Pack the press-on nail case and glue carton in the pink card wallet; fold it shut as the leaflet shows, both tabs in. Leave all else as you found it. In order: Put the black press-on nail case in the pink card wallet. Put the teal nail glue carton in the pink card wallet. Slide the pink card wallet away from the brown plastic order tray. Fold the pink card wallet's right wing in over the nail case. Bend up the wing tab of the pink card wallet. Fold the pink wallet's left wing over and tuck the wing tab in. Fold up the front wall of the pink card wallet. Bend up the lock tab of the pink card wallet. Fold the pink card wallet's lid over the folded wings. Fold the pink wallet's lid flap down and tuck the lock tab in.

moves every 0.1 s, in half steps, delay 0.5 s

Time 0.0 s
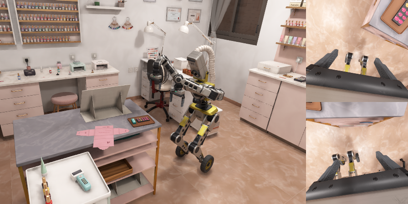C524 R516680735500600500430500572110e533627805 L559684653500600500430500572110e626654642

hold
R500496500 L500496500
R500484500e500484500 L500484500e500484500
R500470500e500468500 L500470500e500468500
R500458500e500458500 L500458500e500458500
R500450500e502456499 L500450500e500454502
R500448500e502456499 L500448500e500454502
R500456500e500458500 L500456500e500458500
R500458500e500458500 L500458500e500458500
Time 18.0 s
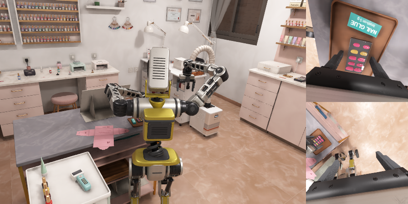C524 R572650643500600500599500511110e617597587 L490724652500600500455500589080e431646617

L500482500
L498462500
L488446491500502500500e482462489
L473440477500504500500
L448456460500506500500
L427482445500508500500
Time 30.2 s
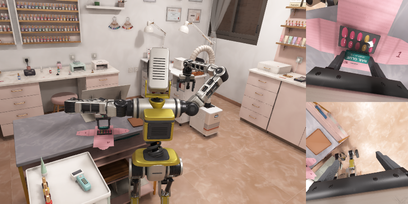C524 R572650643500600500599500511110e616597587 L417723608500600500402500481068e384649547

hold
hold
hold
L500488500
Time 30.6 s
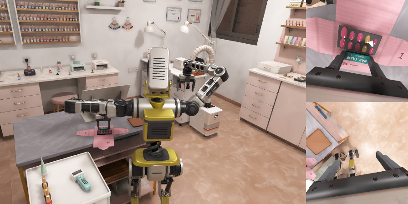C524 R572650643500600500599500511110e616597587 L417725608500600500402500481068e384649548

L500466500
L504446499500506500500
L509436498500516500500
L519446498498532500505
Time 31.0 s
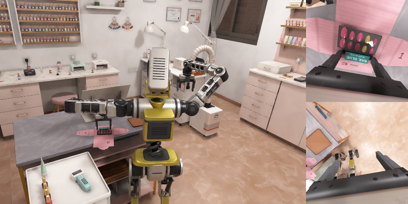C524 R572650643500600500599500511110e616597587 L417725608500600500402500481088e384649547

L530474497498552500500
L536496497500564500500
L536502495500568500500
L536504497500568500507
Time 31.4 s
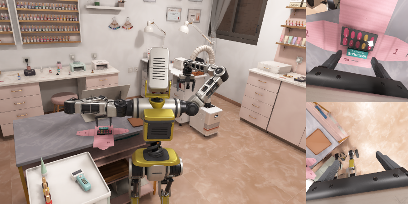C524 R572650643500600500599500511110e616597587 L418716608500600500401500485088e384649546

L536504497500570500500e502488527
Re502496500 L536504497500570500500e502486527
L536504495500568500500e504488526
L534504496500568500510
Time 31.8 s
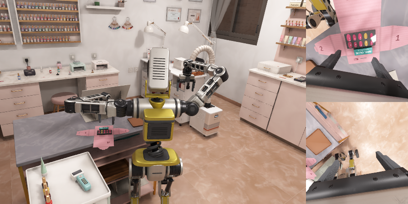C524 R572650643500600500599500511110e616597587 L424711607500600500403500525093e384648548

L536502497500568500500
L534504496500562500500
L530504495500554500500
L521502497498536500500
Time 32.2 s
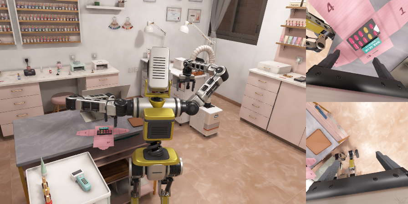C524 R572651643500600500599500511110e617596587 L432712606500600500429500570100e384646553

L511500499498516500500
hold
hold
hold
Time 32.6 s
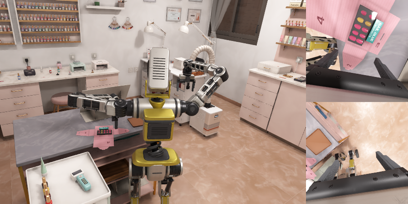C524 R572650643500600500599500511110e616597587 L439713605499600500470500595110e385644560

hold
hold
hold
L500514500
L502530500
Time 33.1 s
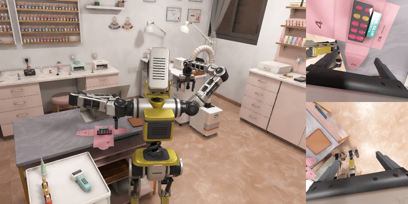C524 R572650643500600500599500511110e616597587 L442713605499600499482500598110e385644563

L502544500
L501550502
L502544500
L500534500
L500520500
L500510500
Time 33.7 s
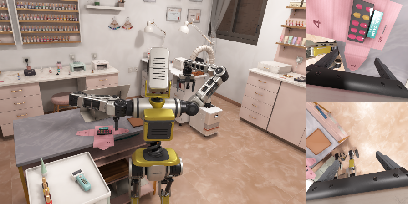C524 R572650643500600500599500511110e617597587 L442716605499600499482501598110e385645564

L500506500e501496502
L500506500e501494504
hold
hold
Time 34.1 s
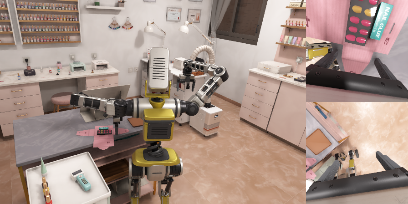C524 R572650643500600500599500511110e617597587 L442726605499600499481501598110e386647567

L500504500500500500478
hold
hold
hold
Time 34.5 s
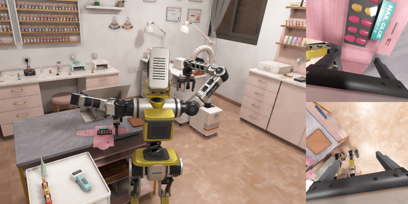C524 R572650643500600500599500511110e617597587 L442727605499600500481500598110e386647567

hold
hold
L500502500
L496500501500498500500
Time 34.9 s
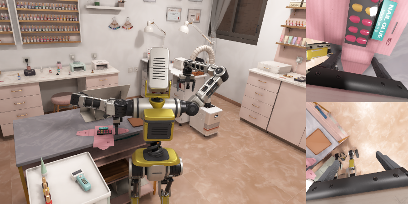C524 R572650643500600500599500511110e616597587 L442727605500600500482500598091e386647567

L476498506500492500500
L453498513500486500500
L438500516500482500500
L430500518500478500500
L428500517500478500500
L428500517500478500500
L428500517500478500500
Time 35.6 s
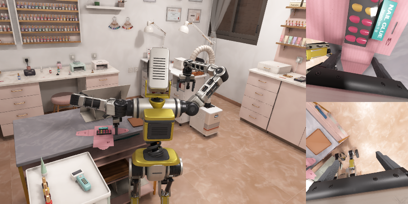C524 R572651643500600500599500511110e617597587 L440726606500600500479500598091e386647565

L428500515500478502500
L429500511500482502500
L426500508500486500500
L426500500500490500500
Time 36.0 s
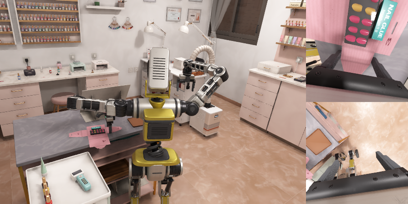C524 R572650643500600500599500511110e617597587 L425726610500600500464500593091e384648555

L427498494
L428498490
L427500488
L427500486
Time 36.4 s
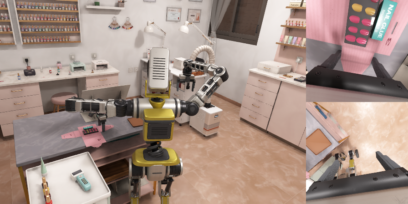C524 R572650643500600500599500511110e617597587 L410726613500600500450500587091e384649550

L427500486
L427500486
L427500488
L426500490
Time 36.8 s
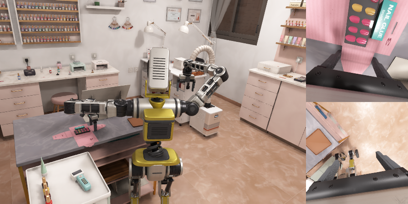C524 R572650643500600500599500511110e617597587 L394726612500600500447500585091e384649544

L428500492
L426500498
L427500505
L427500511
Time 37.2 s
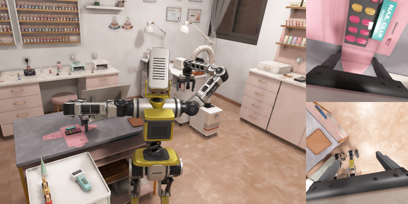C524 R572650643500600500599500511110e617597587 L378726609500600500447501585091e384650541

L429500513e498492549
L429500513e501492556
L431498514e503496563
L446498511e507500553
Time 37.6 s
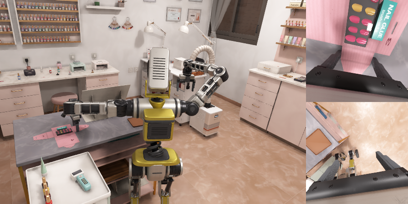C524 R572650643500600500599500511110e617597587 L361726608500600500447501585091e384650543

L463498507
L481500503
hold
hold
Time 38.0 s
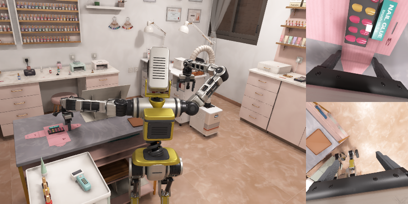C524 R572650643500600500599500511110e617596587 L346726610501600500447501585091e384648554

hold
hold
hold
hold
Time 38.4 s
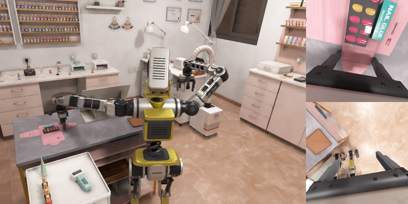C524 R572650643500600500599500511110e617597587 L337726612500600500447500585091e385649564

L500500500502500500515
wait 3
L500490498
L500468498
L508446500498502500500
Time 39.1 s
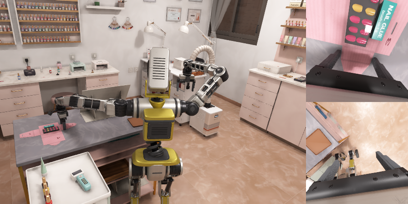C524 R572650643500600500599500511110e617597587 L337726612500600500447500585106e385649563

L526430502498510500500
L552438505500522500500
L581460508500534500500
L598480510500544500500
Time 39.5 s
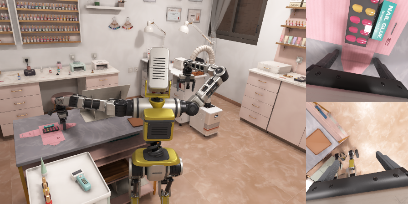C524 R572650643500600500599500511110e617597587 L337725612500600500447500585106e385649562

L604488511500548500500
L605490509498550500500
L607490510499552498500
L607490510499554498500
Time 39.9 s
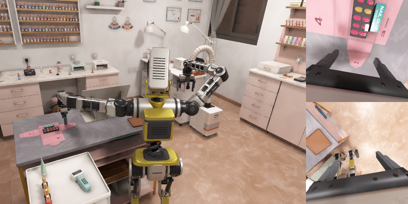C524 R572650643500600500599500511110e616597587 L343712613500600500454500589106e384646554

L607490510499554498500
L607490510499556498500
L607492510499556498500
L607492510500556498500
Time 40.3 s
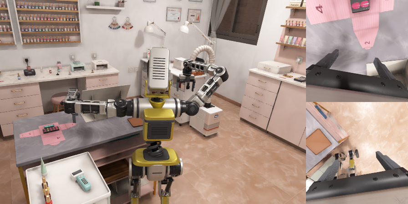C524 R572650643500600500599500511110e616597587 L365708615499600500487500599106e384648545

L607490510500556498500
L605490509498556500500e504478544
L605490509498554500500e505468553
L604488511500552498500
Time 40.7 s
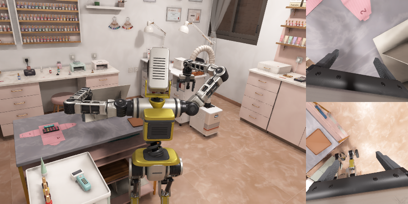C524 R572650643500600500599500511110e616597587 L388706617499600500528500596106e384648545

L605488509500552498500
L605490509499552498500
L602490511498550500500
L597490509500544500500
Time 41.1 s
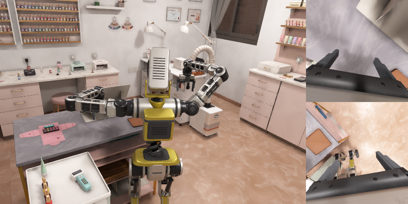C524 R572650643500600500599500511110e617597587 L411704619499600500565501576106e384645552

L584490509500536498500e533474568
L566494506500528498500e528480552
L550494506500520498500e523484539
L533496502500514498500
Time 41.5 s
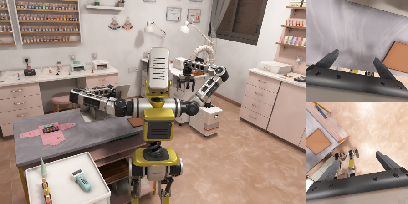C524 R572650643500600500599500511110e616597587 L434701621499600500589501545106e387638567

hold
hold
hold
hold
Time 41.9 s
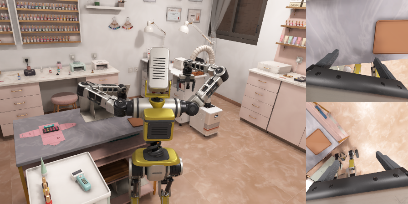C524 R572650643500600500599500511110e616597587 L452699623499600500598501518106e394633582

hold
hold
R502498499501504502500
R506498499502506507500
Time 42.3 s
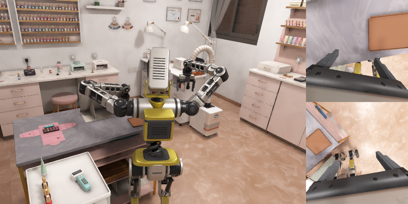C524 R572650643500600500599500511110e616597587 L456699623500600500599500511106e396632585

R511496499503510511500e517508482
R515494498503514513500e520510476
R516494496504516517500e528516472 L500500500
R515494498505518522500e532522469
R516494496506520526500e535528465
R513494497505520530500e538534464
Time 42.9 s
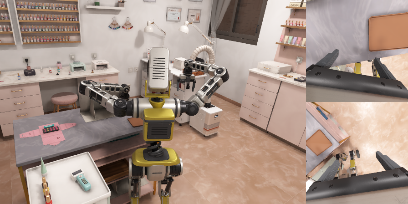C524 R572650643498600501600502509110e618598586 L456699623500600500599500512106e396632585

R509496496504522534500e540542464
R505496495503522538500e540550464
R500494498502522542500
R492492500501520546500e537566474
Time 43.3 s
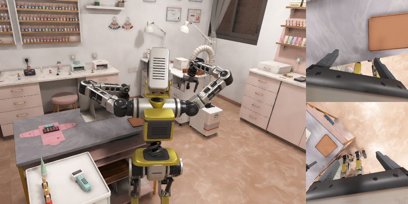C524 R576649643485599505599515497110e624601580 L456699623500600500599500512106e396632585

R482492500500518549500e534572480
R471488499498514551500e530578489
R463484499495510552500e525584500
R452482501493504552500
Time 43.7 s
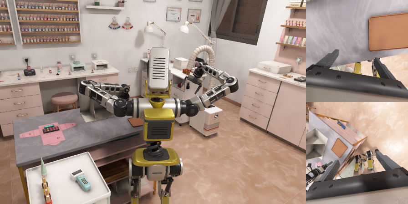C524 R578648642462591513590540483110e632610572 L456699623500600500599500512106e396632585

R447482499492500549500e512588528
R445498499488494540500e503586538
R446522503486488525500e493576552 Le500502500
R447554505484486508500e485566560
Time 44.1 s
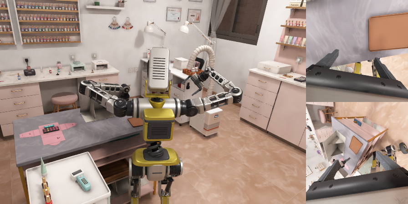C524 R574646642433572520566569472110e640626567 L456699623500600500599500512106e396632585

R444568503487482495500e477556567
R439576497489480485500e473544567
R435574494493476480500e465534574
R433572490496474476500e461522575
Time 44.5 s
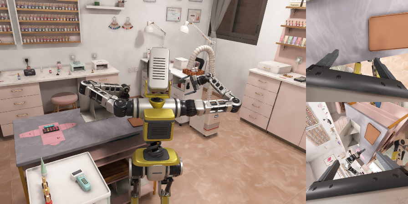C524 R563643641412545517538586466110e642645573 L456699623500600500599500512106e396632585

R432568485497476472500e457508574
R434564482501476469500e454498571
R441562481504476466500e447490571
R450560484507476463500e449480566
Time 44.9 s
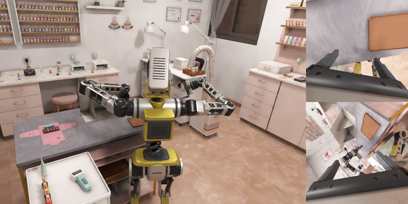C524 R551657642412547500543582462110e638658587 L456699623500600500599500512106e396632585

R460554486512478462500e448474559
R469550490513480462500e452464552
R479546493515482463500e452462546
R486540499517486463500e451462539
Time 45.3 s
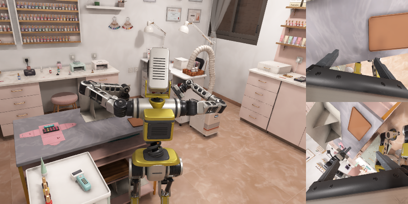C524 R536672639424563483565570471110e628660603 L456699623500600500599500512106e396632585

R493536502519486466500e454460534
R501532506518488467500e458464527
R504524509518490469500e462462521
R505518512517492473500e467462517
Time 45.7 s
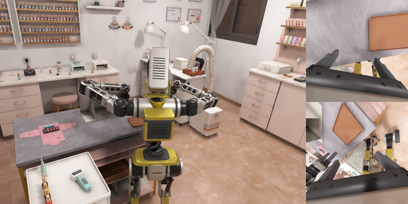C524 R526684636449583477586550488110e617655617 L456699623500600500599500512106e396632585

R509514513516494477500e472470512
R509510513513494481500e477474509
R508508510510496484500e480480507
R504504507509498488500e486484505
